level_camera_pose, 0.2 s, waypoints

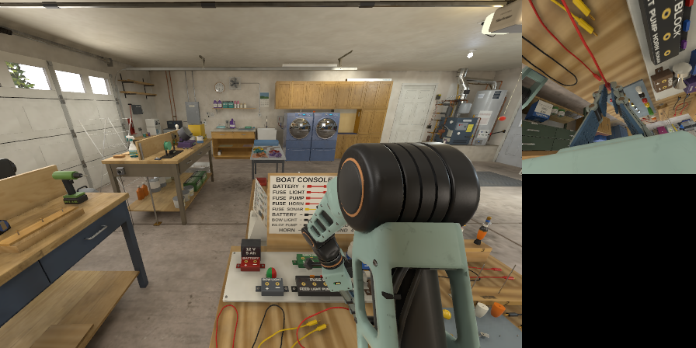R 285 572 387, 46 88 -14, 29 0 96, 10. Base. Camera 684, 0 34 94, 100 0 0
R571643347546588486529500596010 B500500500

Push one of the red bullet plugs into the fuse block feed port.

R569639349535592484540500592000
